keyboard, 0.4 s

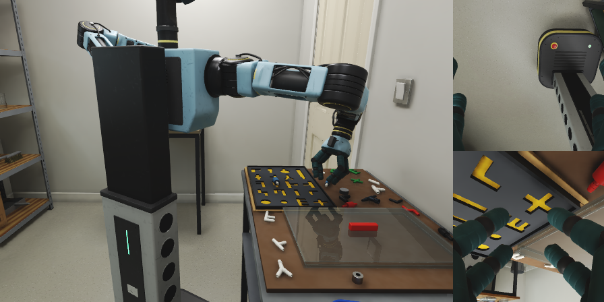R 320 336 846, -35 89 -29, 65 1 -76, 30, tips 19 -23 131, 19 23 131, -19 22 131, -19 -22 131. L -274 176 1340, 0 100 0, 86 0 -51, 112, tips 19 66 131, 19 -66 131, -19 -66 131, -19 66 131. Base. Camera 430, 0 29 96, 100 -1 0

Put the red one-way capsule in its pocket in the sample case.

R> d47 f8 s32 k1 e14 j2 x1
